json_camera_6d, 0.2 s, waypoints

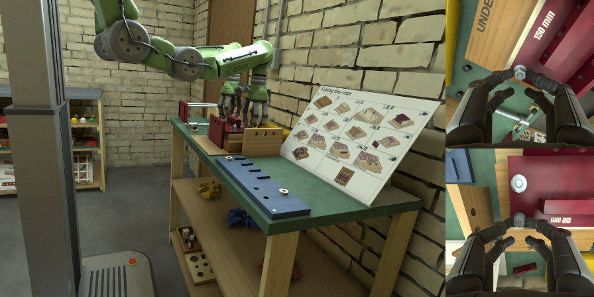R 116 -92 1025, -9 95 29, -38 -30 88, 18, tips 19 -17 146, 18 17 147, -18 17 147, -18 -17 146. L 29 -141 1171, -8 95 29, -66 17 -73, 18, tips 18 17 146, 18 -17 147, -18 -17 146, -18 17 147. Base. Camera 1153, 8 -95 -29
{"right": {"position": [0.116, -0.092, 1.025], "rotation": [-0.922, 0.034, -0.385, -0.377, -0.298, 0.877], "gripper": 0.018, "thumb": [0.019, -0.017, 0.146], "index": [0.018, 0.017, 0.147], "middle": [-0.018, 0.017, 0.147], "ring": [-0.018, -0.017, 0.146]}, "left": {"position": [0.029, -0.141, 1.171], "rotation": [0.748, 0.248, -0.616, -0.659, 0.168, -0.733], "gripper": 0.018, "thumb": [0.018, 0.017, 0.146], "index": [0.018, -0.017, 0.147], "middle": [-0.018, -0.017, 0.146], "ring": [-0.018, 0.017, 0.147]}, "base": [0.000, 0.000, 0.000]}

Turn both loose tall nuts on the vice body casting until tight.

{"right": {"position": [0.117, -0.091, 1.023], "rotation": [-0.957, 0.001, -0.291, -0.278, -0.300, 0.912], "gripper": 0.000, "thumb": [0.019, -0.007, 0.143], "index": [0.018, 0.002, 0.141], "middle": [-0.018, 0.002, 0.141], "ring": [-0.018, -0.003, 0.141]}, "left": {"position": [0.030, -0.142, 1.172], "rotation": [0.674, 0.265, -0.689, -0.734, 0.139, -0.664], "gripper": 0.013, "thumb": [0.018, 0.012, 0.145], "index": [0.018, -0.009, 0.144], "middle": [-0.018, -0.007, 0.144], "ring": [-0.018, 0.006, 0.144]}, "base": [0.000, 0.000, 0.001]}
